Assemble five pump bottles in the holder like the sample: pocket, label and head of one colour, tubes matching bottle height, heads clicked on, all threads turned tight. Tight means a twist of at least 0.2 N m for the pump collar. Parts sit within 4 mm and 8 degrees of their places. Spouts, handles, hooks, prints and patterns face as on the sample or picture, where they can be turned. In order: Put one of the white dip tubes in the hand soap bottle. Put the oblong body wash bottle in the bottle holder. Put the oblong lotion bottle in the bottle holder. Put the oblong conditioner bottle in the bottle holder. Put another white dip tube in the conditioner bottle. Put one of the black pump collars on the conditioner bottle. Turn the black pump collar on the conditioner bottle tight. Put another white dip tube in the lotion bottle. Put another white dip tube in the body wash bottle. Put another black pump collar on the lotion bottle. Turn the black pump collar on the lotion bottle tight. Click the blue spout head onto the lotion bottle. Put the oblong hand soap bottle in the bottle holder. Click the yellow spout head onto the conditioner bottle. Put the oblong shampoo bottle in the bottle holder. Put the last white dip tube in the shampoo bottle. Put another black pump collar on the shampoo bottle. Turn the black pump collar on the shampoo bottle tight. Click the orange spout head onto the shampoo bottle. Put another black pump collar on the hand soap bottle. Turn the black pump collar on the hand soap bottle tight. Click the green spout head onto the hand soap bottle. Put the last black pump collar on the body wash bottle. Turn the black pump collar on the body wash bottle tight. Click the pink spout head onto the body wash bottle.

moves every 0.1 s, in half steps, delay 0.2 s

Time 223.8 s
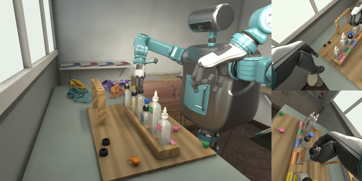C516 R507564467500600500476500403025t515527624i524568625m506566625e512503562 L554535374499598521600500503025t515481624i515426625m507456574e641522353

R498500499499594502500
R499500497499604502500
R501502498500610500500e499468398
R500502500500614500500
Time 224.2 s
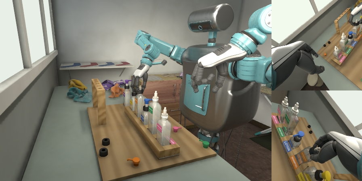C516 R507564467500600501423500436025t515527624i524568625m506566625e512498555 L554535374499598521600500503025t515481624i515426625m507456574e641523353

R500502500500616500500e512480388
R500502500500616500500
R500502500502614501500
R503502499502614501500e515510414
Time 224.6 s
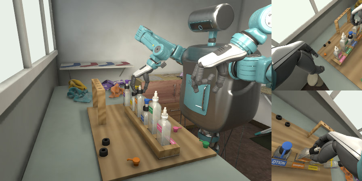C516 R507564467500600500401500512025t515527624i524568625m506566625e513493534 L554535374499598521600500503025t515481624i515426625m507456574e641522353

R503502499500612500500e527494423
R502502501500600500500e528490438
R500500500500582500500e522494455
R498500499500548500500
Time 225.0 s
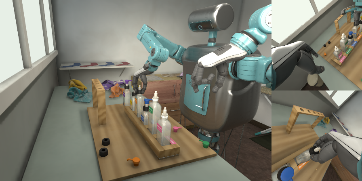C516 R507565467500600500440500580025t515527624i524568625m506566625e517493516 L554535374499598521600500503025t515481624i515426625m507456574e641522353

R500500500500518500500
hold
hold
hold
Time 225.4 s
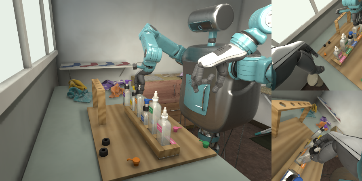C516 R508565467500600500467500594025t515527624i524568625m506566625e519493510 L554535374499598521600500503025t515481624i515426625m507456574e641523353

R499500497500498500500t502510498i499495499m500496499
R499500497500494500500t499500500i500499500m500499500
R499500497500486500500t500499500i500501500m500501500
R498500499500476500500t500499500i500502500m500502500
R500500500500456500500t500499500i500503500m500502500
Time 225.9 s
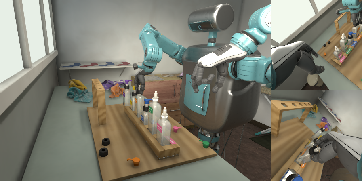C516 R507565467500600500464500593028t514525624i524569625m506567625e519493510 L554535374499598521600500503025t515481624i515426625m507456574e641522353

R500500500500436500500t500498500i500503500m500503500e501478528
R500500500500414500500t500494500i500505500m500506500
R500500500500400500500i500503500
R500500500500394500500e487484574
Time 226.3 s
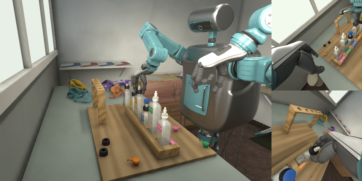C516 R507565467500600500433500574032t515524624i524572625m506570625e519490513 L554535374499598521600500503025t515481624i515426625m507456574e641523353

R500500500500394500500i499500500
R499500502500394500500e485498597
R499500502501392498500
R500500500501392498500e488520608
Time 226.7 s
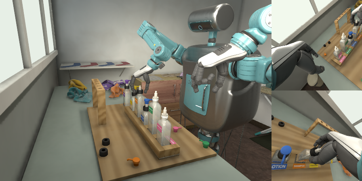C516 R507565467500600500400500506041t515519624i524575626m506574625e517487527 L554535374499598521600500503025t515481624i515426625m507456574e641522353

R500500500498394499500
R500500500498400499500
R499502502500408500500e502522566
R497500501500414500500
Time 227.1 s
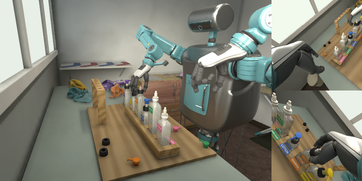C516 R508565467500600500424500435041t515519624i524575625m506574625e514491549 L554535374499598521600500503025t515481624i515426625m507456574e641522353

R498498499500420500500
R499498497498424499500e486550523
R499500497500422500500e473584512
R498502499500418500500e468610501
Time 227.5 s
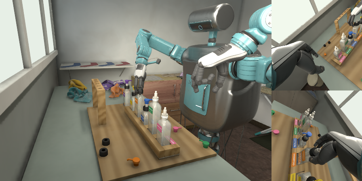C516 R508564467500600500475500403041t515519624i524574625m506574625e514496560 L554535374499598521600500503025t515481624i515426625m507456574e641522353

R499502502500410500500
R499502502500402500500
R500500500500398500500
R501500498500406500500
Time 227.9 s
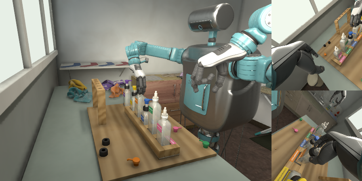C516 R507565467500600500535500406041t515519624i524574625m506574625e509514560 L554535374499598521600500503025t515481624i515426625m507456574e641522353

R501500498500426500500
R500500500499460502500
hold
hold
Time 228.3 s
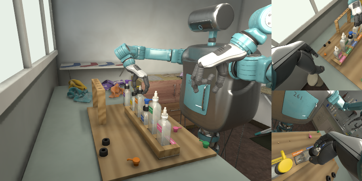C516 R507564467501600500581499442041t515519624i524574625m506574625e505521546 L554535374499598521600500503025t515481624i515426625m507456574e641522353

hold
Rt500502500i500499500m500499500
R500500500500504500500t500506500i500495500m500495500
R500500500500506500500
R500500500500508500500t500505500i500495500m500495500
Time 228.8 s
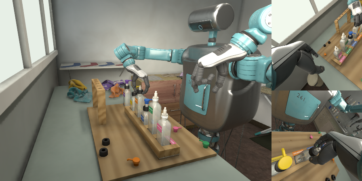C516 R507565467500600500582500443040t515520624i524574625m506574625e505522545 L554535374499598521600500503025t515481624i515426625m507456574e641522353

R500500500500512500500t500504500i500495500m500495500
R500500500500518500500t500499500i500494500m500495500
R500500500500536500500i500500499m500495500e504488531
R500502500500556500500m500495500
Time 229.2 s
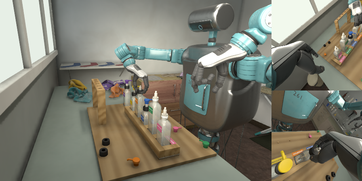C516 R507565467500600500578500437029t515524625i524569626m506567625e505521546 L554535374499598521600500503025t515481624i515426625m507456574e641522353

R499502502500574500500t501501500i500502500m500495500
R499500502500586500500t501508499i500496500m500498499e518466559
R501500503500590500500t502520495i499489498m500494496
R502500501498590499500t503530490i498484496m500489494
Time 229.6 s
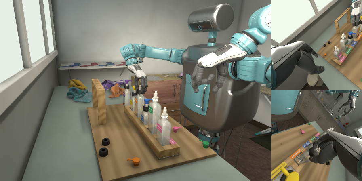C516 R507565467500600500544501410030t514522625i524569625m506563626e507519555 L554535374499598521600500503025t515481624i515426625m507456574e641522353

R500500500498588499500t504530490m499487494
R500500500498586499500i498484495m499486494
R500500500500580500500e500484487
R501500498500572500500
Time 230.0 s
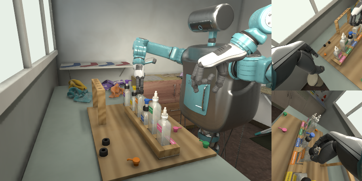C516 R507565467500600500482500402025t514526624i524567625m506564625e511509563 L554535374499598521600500503025t515481624i515426625m507456574e641522353

R499500497498550499500
Rt505527491i497486496m500487495
Rt505523493i498488497m500489496
Rt506523493
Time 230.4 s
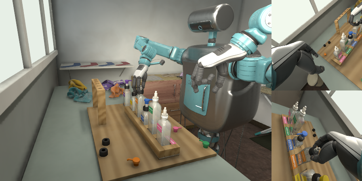C516 R507565467500600500443500418024t513526624i525566625m506564625e511506559 L554535374499598521600500503025t515481624i515426625m507456574e641523353

R500500500t506526492i498486496m499487495
R500500500500506500500t506529490i497485495m499485494
R500500500500520500500
R500500500500534500500t506529490
R500500500500540500500t507529490
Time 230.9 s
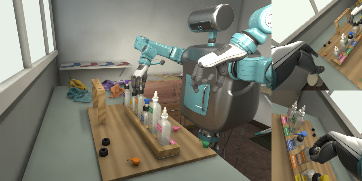C516 R507565467500600500441500419025t513526624i524566626m507564625e510506559 L554535374499598521600500503025t515481624i515426625m507456574e641523353

R502500501500536500500
R502500501500522500500t511529490m498485493
hold
hold
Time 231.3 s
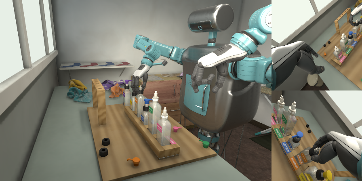C516 R507565467500600500423500436024t510526624i524565625m507564625e510505554 L554535374499598521600500503025t515481624i515426625m507456574e641523353

R500500500502518501500t513529490e500486481
R500500500502538501500
R502500501500546500500
R502500501500544500500t515529489
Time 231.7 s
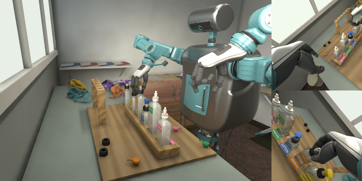C516 R507565467500600500419500441023t509526624i524565625m506564625e510504552 L554535374499598521600500503025t515481624i515426625m507456574e641523353

R499500502500530500500
Rt518529490i497486495m499484493
hold
Rt520529490
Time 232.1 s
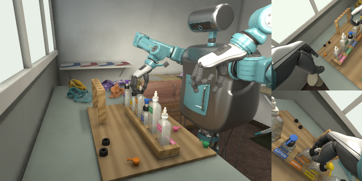C516 R507565467500600500406500465022t507527623i525564625m506565625e509502545 L554535374499598521600500503025t515481624i515426625m507456574e641523353

hold
Rt521529489 Li500498501m500500501
Lt500507502i502491502m499499512
Lt500518502i504481502m498491532
Lt500526500i507475499m499463547
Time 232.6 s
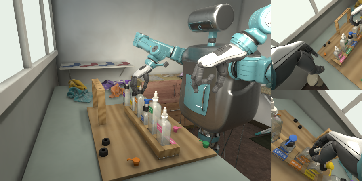C516 R507565467500600500406500466022t508527623i525564625m506564625e509502545 L554535374499598521600500503026t515481624i515424626m507456575e641523353

Lt500524497i506480497m501441538
Rt521529489i496485495 Li505487497m502453520
Lm502468503
hold
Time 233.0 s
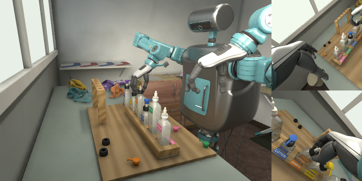C516 R507565467500600500406500466022t508527623i525565625m506564625e509502545 L554535374499598521600500503086t515508624i522399625m505414625e641523353

hold
hold
Lm500499500
Rt514518495i498490497m500490496 Lt500491501i500504501m500505500
Rt502503500i500498500m500498500 Lt500485501i500510501m500511500
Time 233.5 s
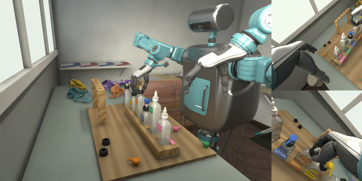C516 R507565467500600500406500466023t509527623i524565625m506564625e509502545 L554535374499598521600500503096t515512623i523394624m507394625e641523353

Rt500499500i500501500m500501500 Lt500484501i500512501m500512500
Rt501499500i499502500m500501500 Lt500487500i500512500m500512500
Rt502499500i499503500m500502500 Lt500487500i500511500m500512500
Rt502498500i500503500m500502500 Lt500486500i500511500m500512500
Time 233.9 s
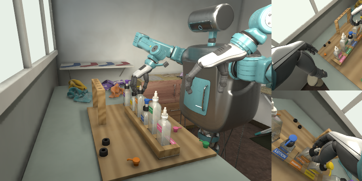C516 R507565467500600500406500466026t506525624i525566625m506565626e509502545 L554535374499598521600500503077t515497624i523405626m507405625e641523353

Rt504493500i500508500m500507500 Lt500492500i500511500m500512500
Rt506490501i500510500m500509500 Lt500495500i500511500m500512500
Rt506493501i499507500m500508500 Lt500497500i500510500m500505500
Rt504497501 Li500505500m500505500
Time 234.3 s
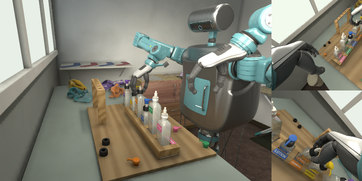C516 R507565467500600500406500467035t509521624i525572625m506570626e509502544 L554535374499598521600500503050t515484624i523419626m507419625e641523353

Rt502501500 Lt500497500i500503500
Lt501500500m500501500
Rt501501500 Lt501495499i500504499m500503499
Lt500501500i500501500m499500500
Lt500496500i500502500m500502500
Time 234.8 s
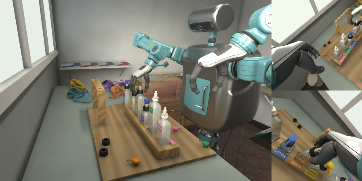C516 R507565467500600500406500467044t514517624i524577626m506576626e509502544 L554535374499598521600500503039t515481624i523427625m507426625e641523353

Lt500500501i500498500m500500501
R500494500 L497504501500498500500
R500482500 L489514502498492499500t500501500
R499464504 L478526503498482499500
R497446514498498499500e515472524 L465542505496472499500
R495440534496496499500 L455552508494466500500
